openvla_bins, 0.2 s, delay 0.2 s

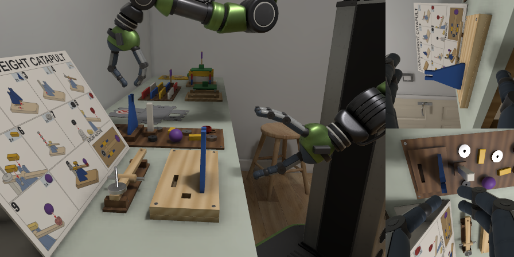R -180 -138 845, 11 95 30, 99 -9 -10, 22, tips 0 -20 145, 12 19 147, -12 19 147. L 150 34 639, -100 1 8, 3 95 31, 126, tips 0 75 145, 12 -74 147, -12 -74 147. Base. Camera 1069, 0 -95 -31

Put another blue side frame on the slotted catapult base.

128 129 128 128 128 128 44 128 128 128 128 128 128 128 128 128 128 128 128 128 128 128 255 128 128 128 128 128 128 128 128 128 128 128 128
